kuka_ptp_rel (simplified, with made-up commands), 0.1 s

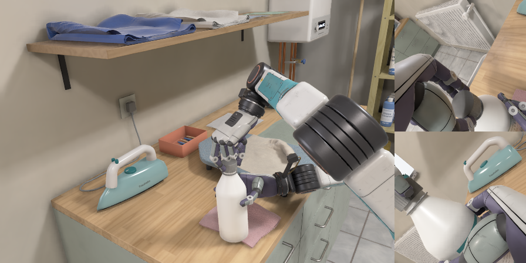R joints 86 -4 -77 89 -156 27 -43, 493 382 974, -28 96 -7, 96 27 -4, 72, tips 15 4 123, 21 93 122, 4 89 123, -13 89 119, -28 87 105. L joints -4 141 27 96 105 -102 108, 495 388 1072, -4 -2 -100, -7 -100 2, 31, tips 14 -21 122, 25 -67 123, 7 -68 123, -8 -29 68, -16 -30 59. Torso joints 209. Camera -94 780 1459, 82 -43 -39, -48 -87 -5

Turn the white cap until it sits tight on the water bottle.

R: GRIP(56.2)
L: PTP_REL {A1 1.77, A2 -2.77, A3 0.57, A4 2.52, A5 -2.43, A6 2.66, A7 -5.93}
L: GRIP(16.6)
L: SET_thumb({thumb_x 1.4, thumb_y -1.0, thumb_z -0.1})
L: SET_index({index_x -0.5, index_y 1.1, index_z -0.4})
L: SET_ring({ring_x 0.1, ring_y 0.1, ring_z -2.2})
L: SET_little({little_x -0.3, little_y -0.5, little_z -1.1})
